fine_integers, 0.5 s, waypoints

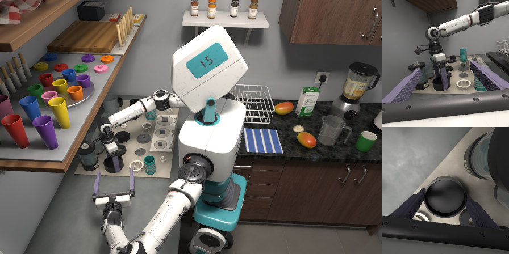R 562 4 30, 0 0 -100, 79 -62 0, 99. L 422 172 187, 47 -88 0, -88 -47 0, 128. Base. Camera -132 810 1105, 24 -73 -64, -95 -32 1
56237,413,3013,-28188,-13750,0,9921,42171,17164,18729,15568,-9405,15618,12800,0,0,0

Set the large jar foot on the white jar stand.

55520,-2226,6608,-28272,-13809,-43,9400,42168,17163,18728,15570,-9402,15618,12800,-100,0,0
